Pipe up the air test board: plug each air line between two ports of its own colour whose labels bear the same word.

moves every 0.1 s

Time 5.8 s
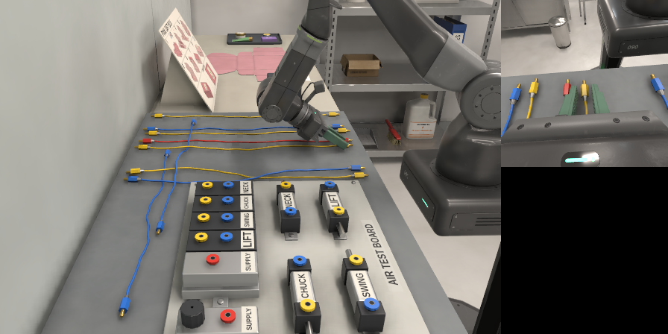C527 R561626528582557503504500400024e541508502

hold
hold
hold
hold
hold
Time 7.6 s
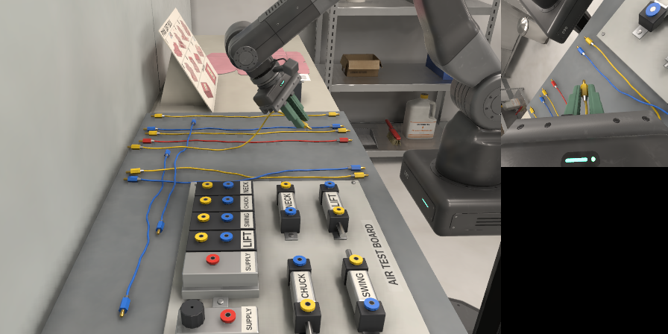C527 R528599497556582511445547431013e559487478

R453483455522519517500
R452485455521519518500
R452487455521519519500
R452488455521519520500
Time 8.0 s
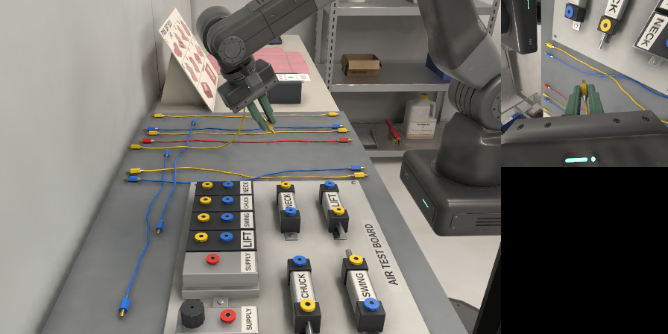C527 R507593477538589525417545466013e561487466

R452492454521520521500
R453495454521520522500
R455501458520518522500
R459508462519517522500
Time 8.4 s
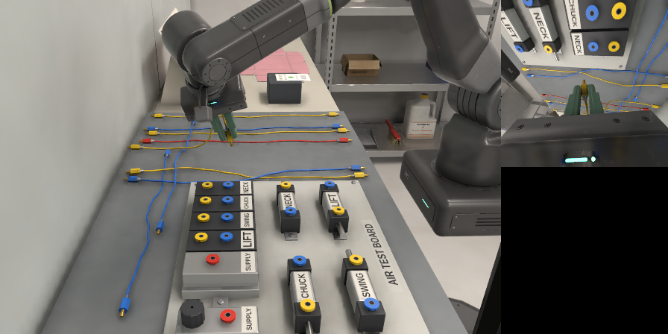C527 R487591458520588544402520503013e556494452

R467517472516515519500
R477525483512511514500
R487526493508507508500
R495520499505504504500
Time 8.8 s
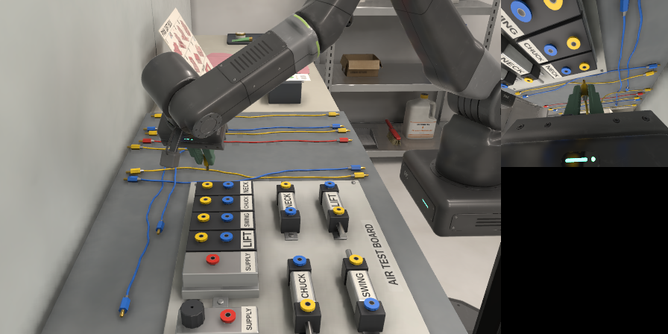C527 R479601451512582555402501520013e548506441

R500512502502502502500
hold
R501501502
hold
hold
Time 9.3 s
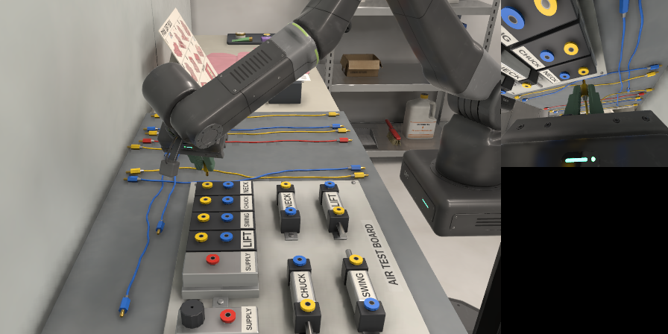C527 R478603451512582556402500521013e547508441

hold
hold
R501499502
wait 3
R501503500
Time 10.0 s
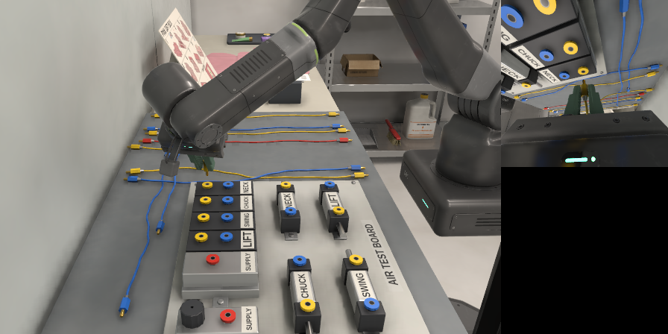C527 R479603452512582556402500521013e547508441

R501507499
R501509499
R501508500
R501507500
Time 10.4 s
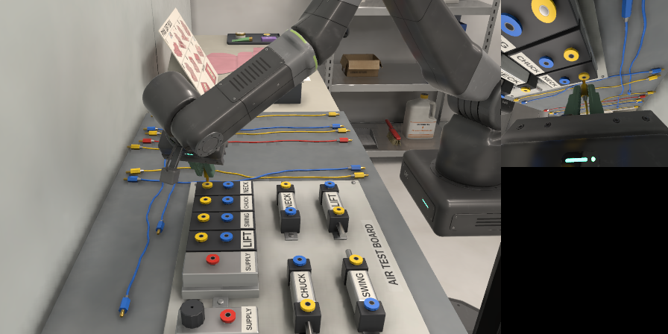C527 R479607451512582556402500521013e546510440

R501506501
R501507501
R501509501
R501512501
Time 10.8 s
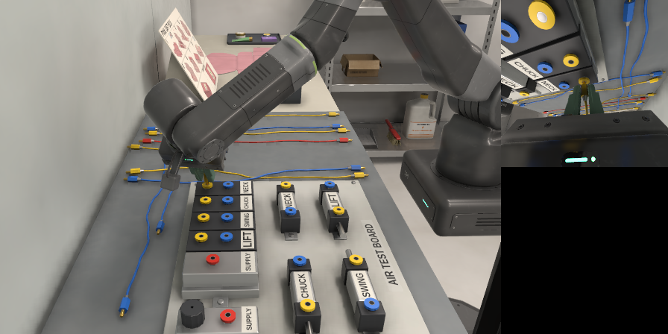C527 R478610451512582557402500521013e545511439

R501513501
R501512501
R501510501
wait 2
R501503501
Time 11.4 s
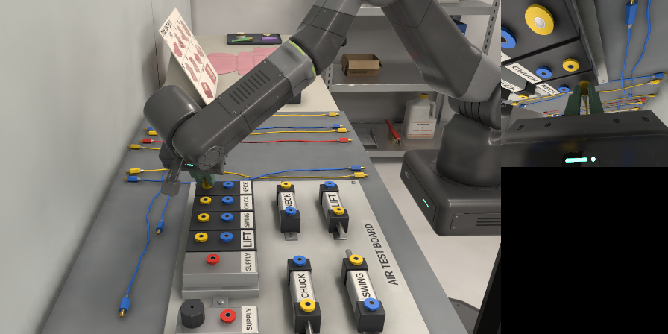C527 R478611451512581557402500521013e544512439

R501499501
R501498501
hold
hold
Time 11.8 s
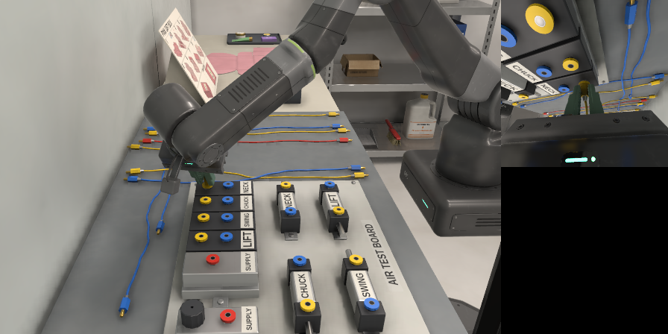C527 R478611451512582556402500521013e545512439

R501498501500500500515
hold
hold
hold
hold
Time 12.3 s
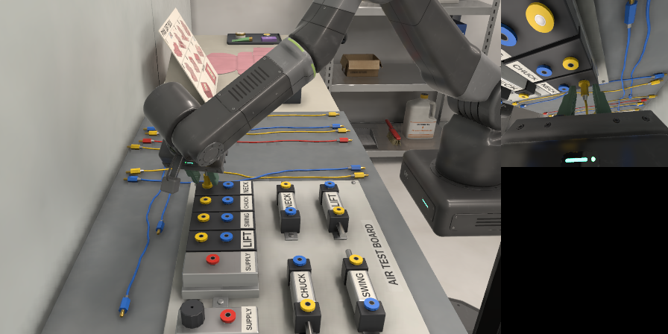C527 R478611451512582556402500521028e545511439

hold
R500494496499500501500
R499482489498500503500
R493468488493503507500
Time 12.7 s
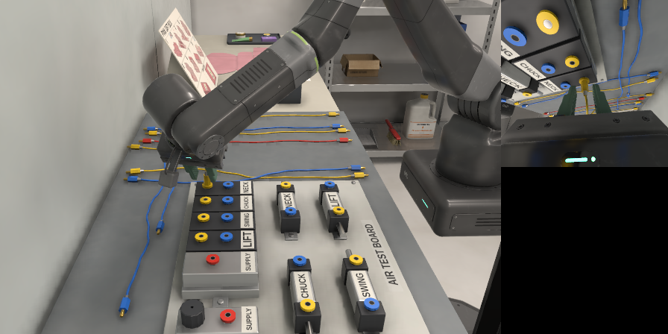C527 R478606448510584554402498521028e546510439

R485456494486508511500
R478453510481511514500
R473459529478513516500
R471469544478514517500
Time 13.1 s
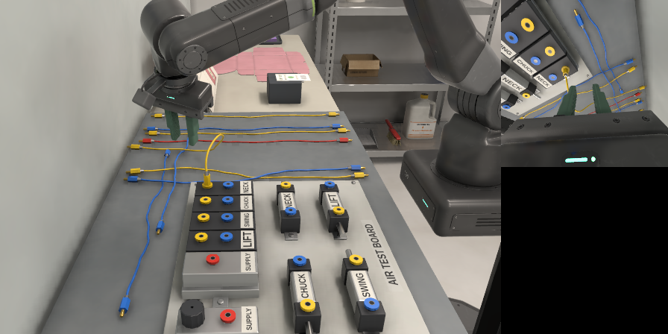C527 R467588455497596527410486540028e552498451

R471477551478515517500
R471486554479515517500
R471494556480515518500
R470502556480516519500
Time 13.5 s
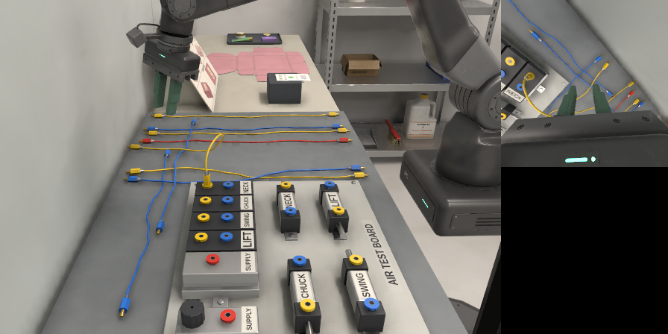C527 R454583478475597500426481565028e554492469

R470509556480517519500
R471518555481517520500
R471525553482518520500
R472531550483520520500
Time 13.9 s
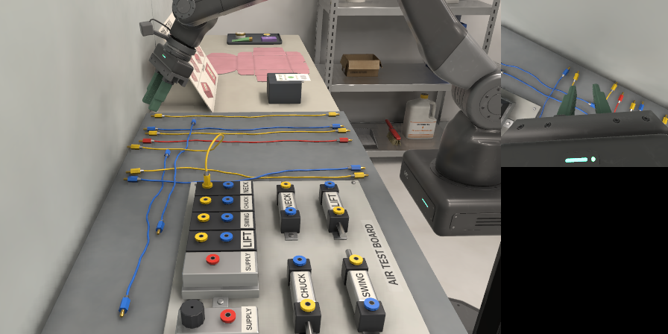C527 R441591501446583484452485586028e551494485

R472536547484522520500
R474538543486523519500
R476539537489523516500
R480537528491521513500
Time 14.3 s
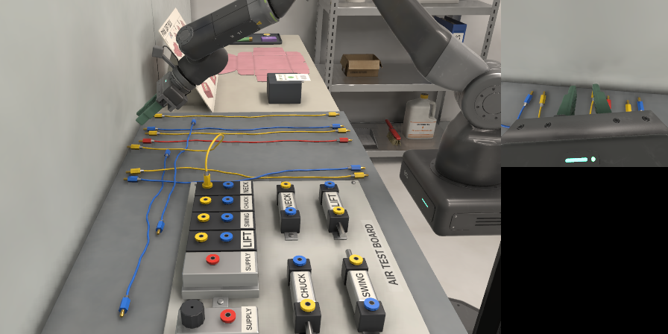C527 R429608520423563493486495599028e541506497

R484534519494518509500
R489527511496512505500
R494519504498507503500
R498511501
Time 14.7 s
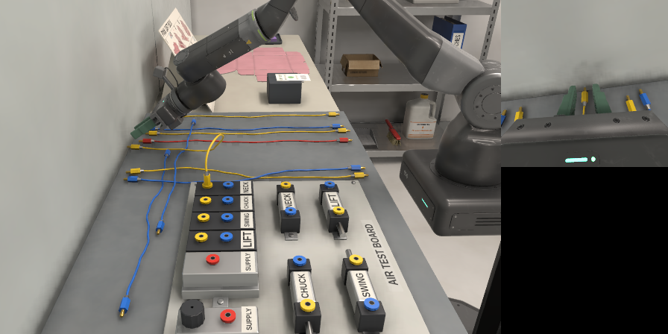C527 R425618524418557502503500600028e535515500

hold
R500500499500500500500
hold
hold
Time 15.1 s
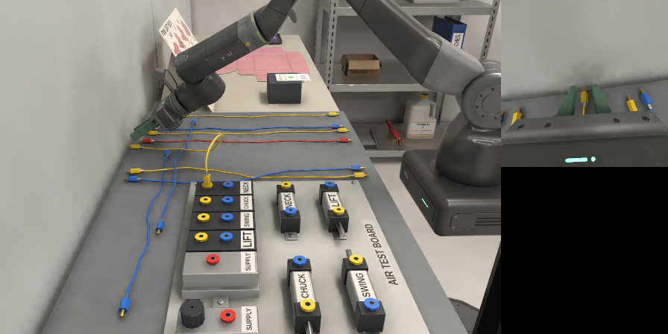C527 R425619524418557502503500600028e534516500

hold
hold
R502499498
R502499497
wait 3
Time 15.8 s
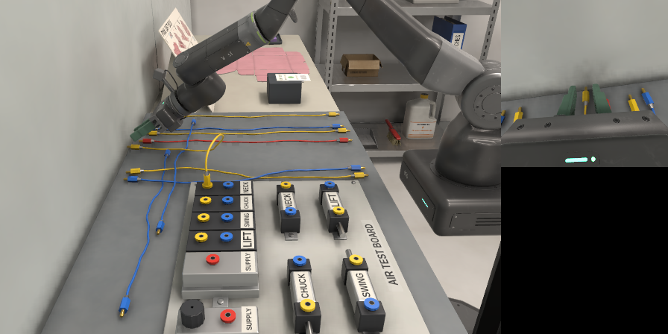C527 R425619524418557502503500600028e534516500

R500507499500498500500
R499515499500496500500
R500517500
R501513500
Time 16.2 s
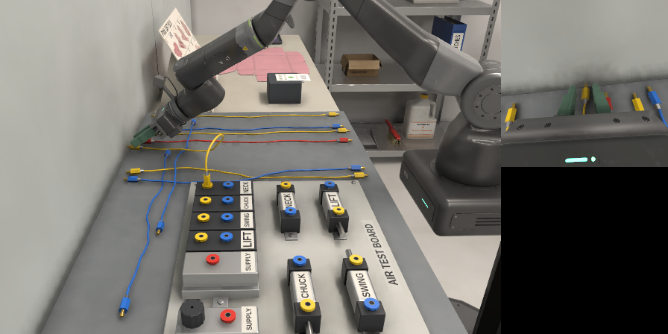C527 R424624524418558500500500600028e532520502

R501508499
R501504499500499501473
hold
R501499500500500500500
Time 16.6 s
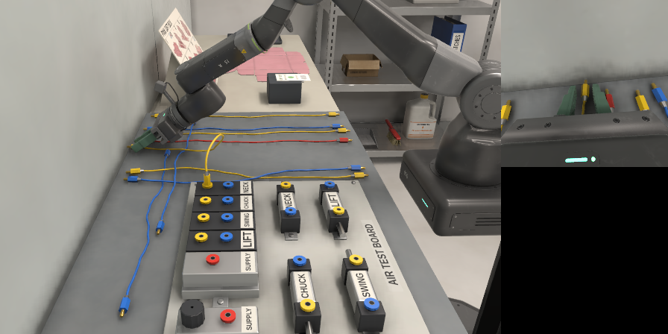C527 R424627524418557499499500600028e532522504

hold
hold
hold
R502497499501499500500
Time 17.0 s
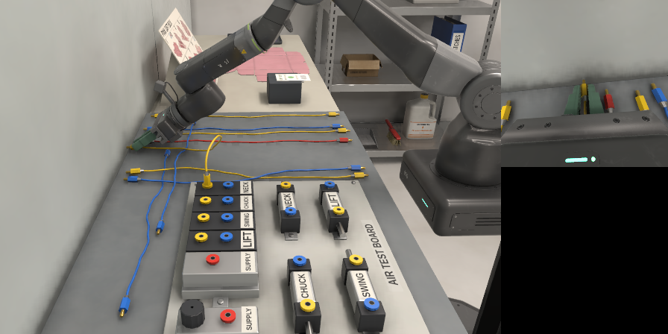C527 R424627524418557499499500600013e531522503

R506486497504496500500
R511473493508492499500
R522464483514485495500
R533464473520479492500
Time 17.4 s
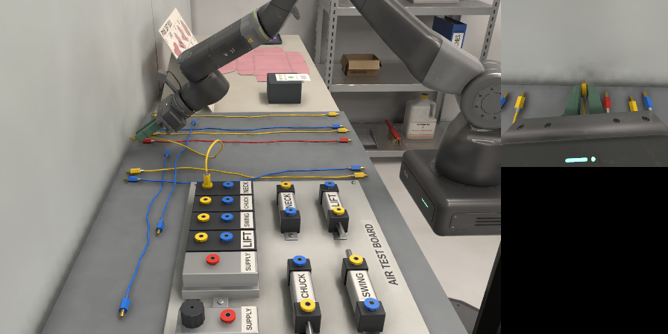C527 R429617520420560495486489598013e537513500

R540467467523476490500
R543472462523475488500
R545473460523475488500
R546472459523475489500
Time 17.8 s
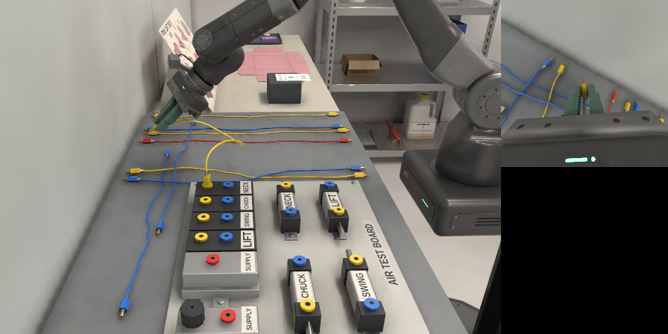C527 R447604505433574491449463578013e550495488

R548469462523475490500
R550467465523476490500
R553469468524477490500
R555473470525476490500
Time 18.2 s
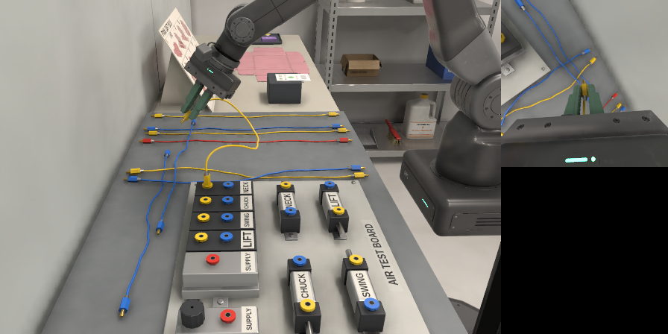C527 R468591490447585498422452539013e569481477

R554482469526476490500
R552491468526476490500
R550501466526476491500
R550507465525475491500
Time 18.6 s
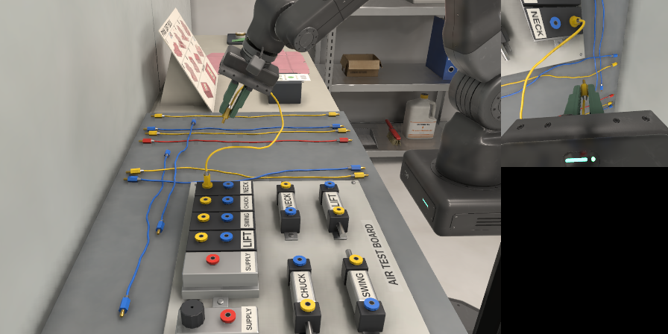C527 R490586476457589515410458490013e585474470

R549513464525474492500
R547516465524474492500
R543521468523476493500
R537525473520478494500
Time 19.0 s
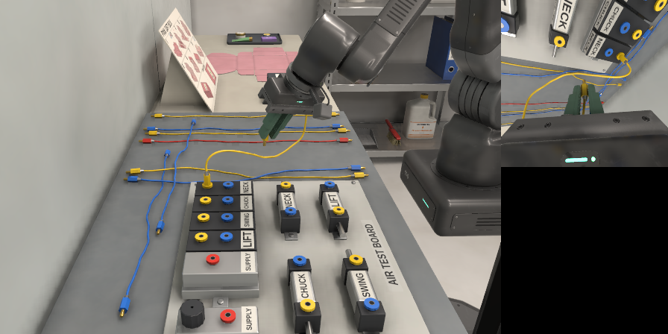C527 R510593461458585531419480445013e590473462

R527529481516481494500
R517529489512486494500
R508525495507492495500
R503518499503496497500
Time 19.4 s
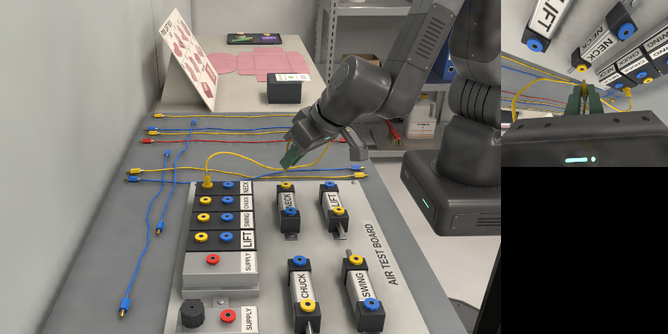C527 R519605455457582538432498427013e584478452

R501509501
hold
R500499501500500500500
hold
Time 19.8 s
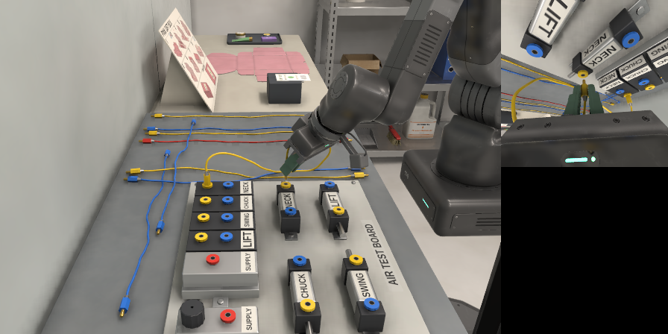C527 R519607455457582538433500426013e582479451

hold
hold
hold
hold
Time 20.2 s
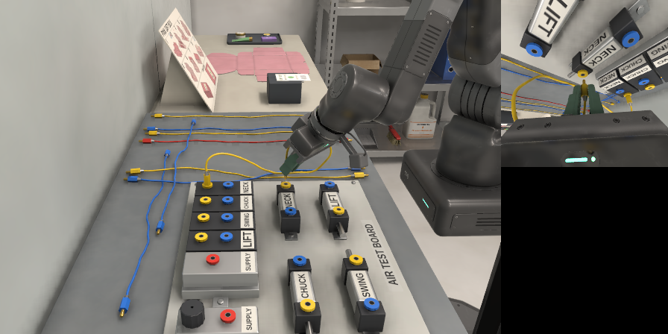C527 R518607455457582538433500426013e582479451

R500500502
hold
hold
hold
R501503501
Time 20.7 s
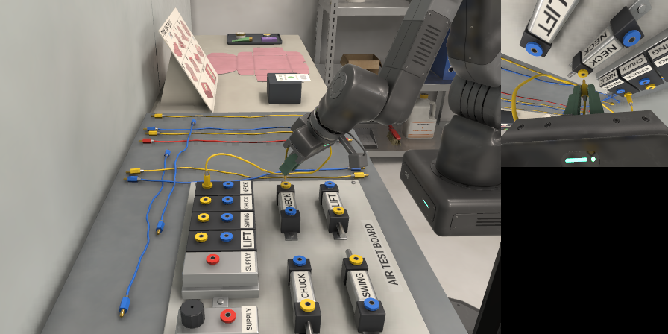C527 R518607456457582538433500426013e581479451

R501507501
R501510501
R501510501
R501510501
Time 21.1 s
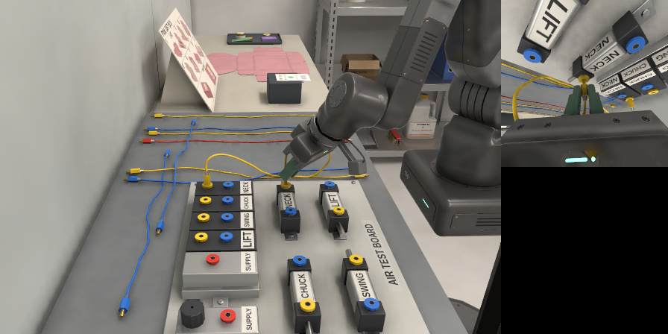C527 R518611456457582539433500426013e578481450

R501510501
R501512501
R501514501
R500511501
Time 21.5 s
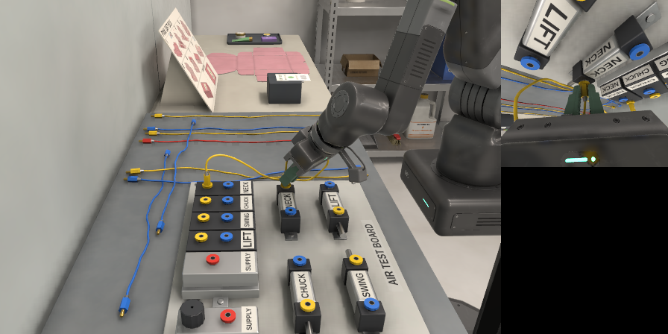C527 R519614456456581539433500426013e575483448

hold
hold
hold
R500504501
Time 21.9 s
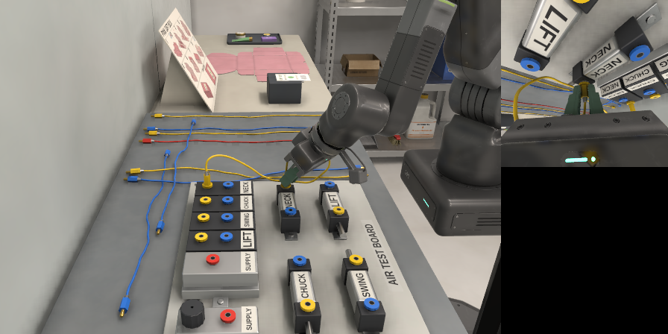C527 R519614456456581539433500426013e575483448

R501500501
R501499501
hold
hold
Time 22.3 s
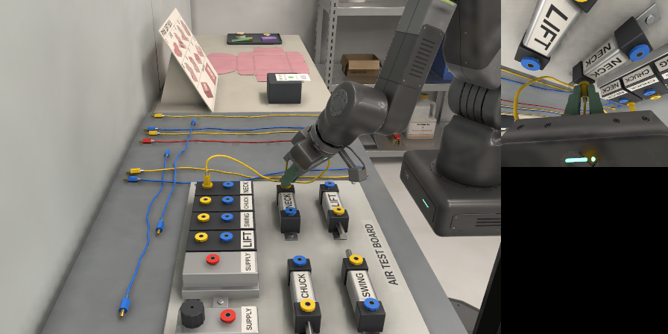C527 R519614456457582538433500426013e576483449

R501499501500500499515
hold
hold
hold
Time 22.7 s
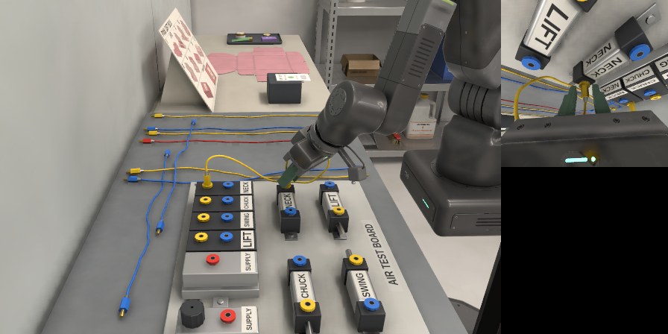C527 R519614456458582538433500426028e576482449

hold
hold
R503493497500500501500
R508481493500498503500
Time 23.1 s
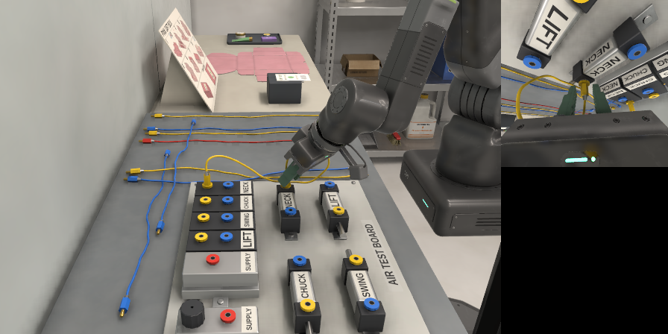C527 R519612455457582538433500425028e577482449

R510465492502494503500
R507448496507490500500
R502439503511486497500
R496437510514483493500
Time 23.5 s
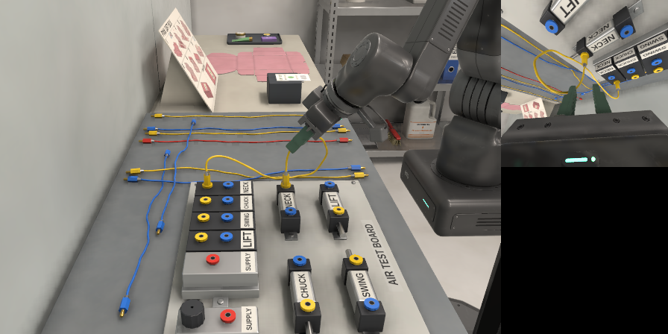C527 R521589454451578539448510415028e595473457

R487447523516482488500
R477464537518482483500
R470483549518483480500
R466497556517484479500
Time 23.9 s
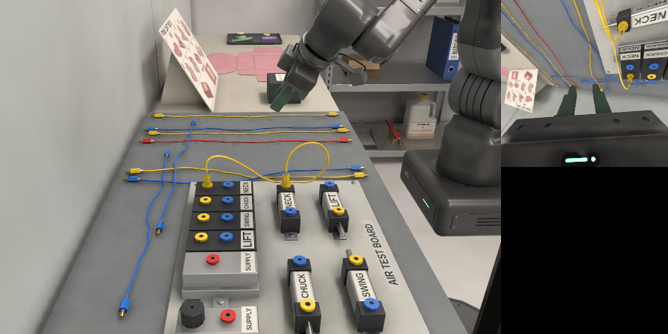C527 R511576471460579546477541411028e601470466

R465506559516484478500
R466511559514484478500
R467515558513485479500
R467517558513485479500
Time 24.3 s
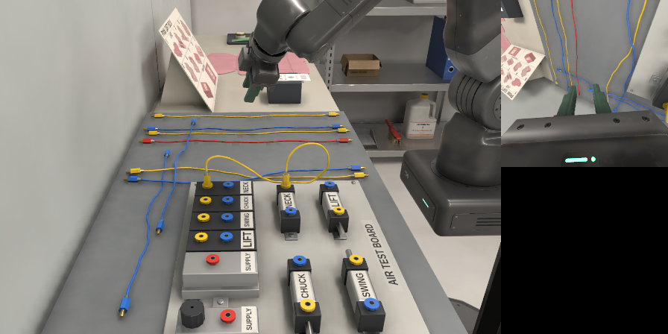C527 R497581495474580555514559420028e584475469

R468519558513484478500
R468520558512483478500
R469522558512483478500
R469523557512482477500
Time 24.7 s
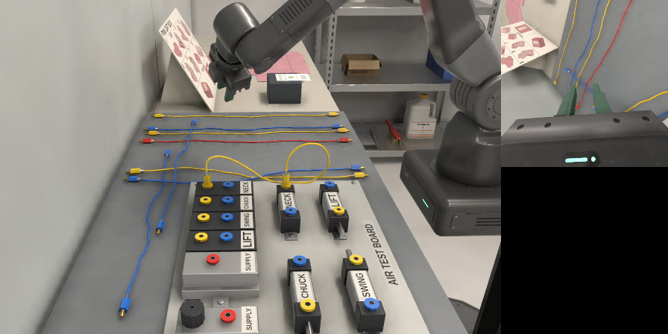C527 R483589520486576563552560439028e563485475

R470524556511482476500
R470525556511481476500
R470527556511480475500
R471529555512480474500
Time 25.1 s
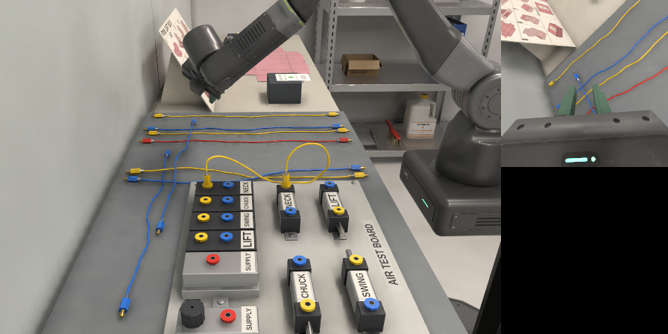C527 R469600543494570572585542467028e545500485

R473530552512480474500
R476530548510481475500
R480529540509484478500
R486528531508486482500
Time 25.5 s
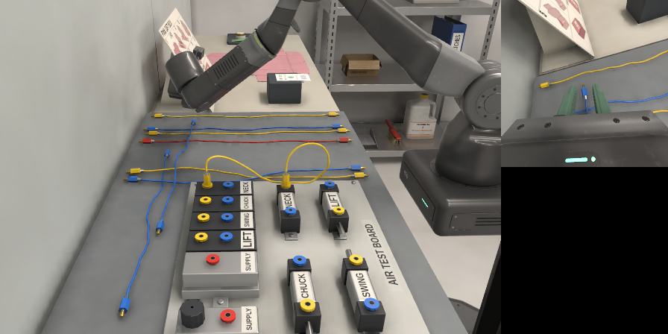C527 R459612562498560580599512494028e531519495

R491524520505490487500
R496519512503494492500
R499512505502496495500
R500505502
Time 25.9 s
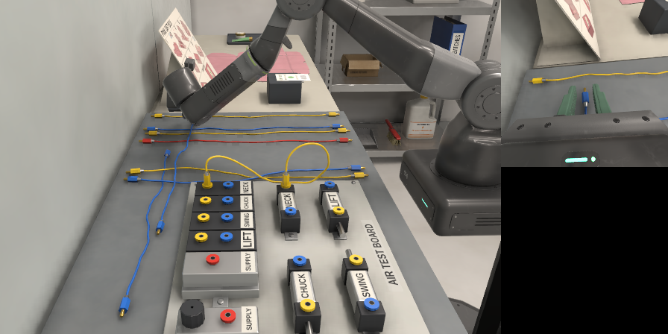C527 R458619567498557582600500503028e527528499

hold
hold
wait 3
R502499498
hold
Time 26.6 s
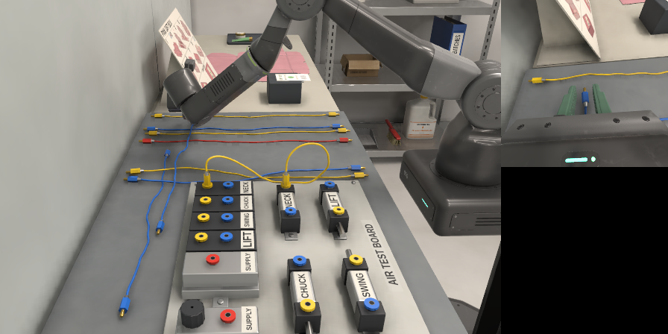C527 R458619567498557582600500503028e527528499

R501499499
hold
hold
R501507499
R500515499500499500500
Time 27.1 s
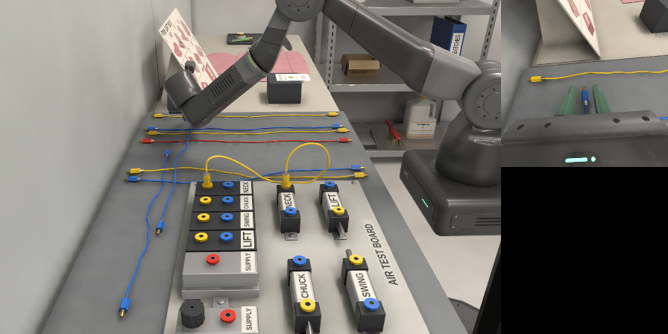C527 R458621566497558582600500503028e527529499

R500517499
R501513500
R501508500
R501503500500500500473
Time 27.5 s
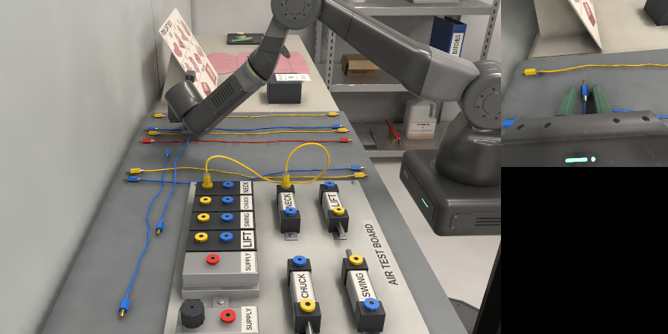C527 R457627567497557582600500504028e525533499

R501500499
hold
hold
hold
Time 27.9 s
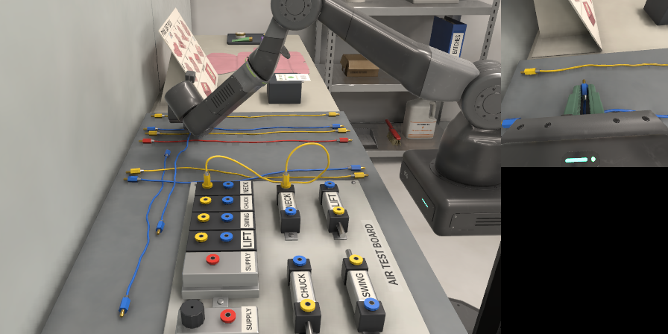C527 R457627567497557582600500504013e525533499

hold
R501497499500500501500
R502485497500503504500
R503471492499506508500
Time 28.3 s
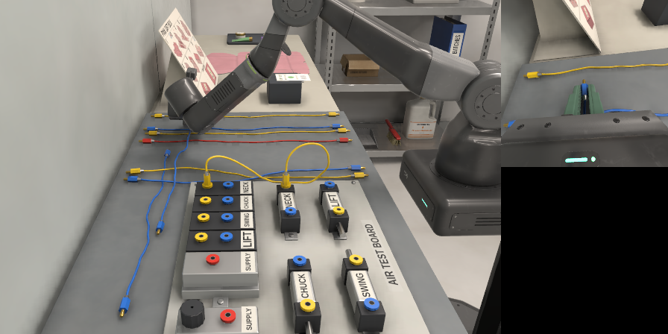C527 R458623566497557582600504501013e525531499

R505458481496512515500
R508451471494517522500
R511449461493520526500
R513452455492521527500
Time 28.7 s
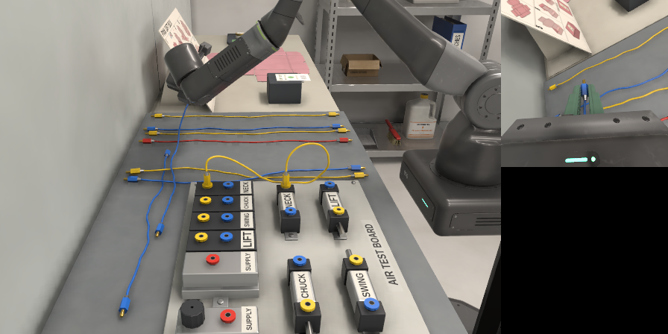C527 R461603552496564577590535475013e534514491

R514456451491521527500
R515459449491521527500
R516463446491521526500
R516466444491521526500
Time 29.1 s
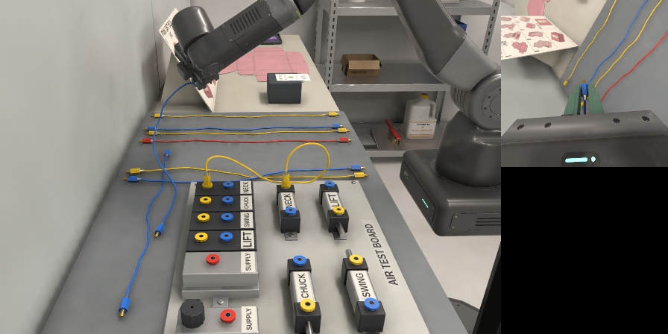C527 R468586530492571570558560445013e547497480

R517471442490521525500
R517475441490520525500
R518481439489520525500
R519487437489520525500
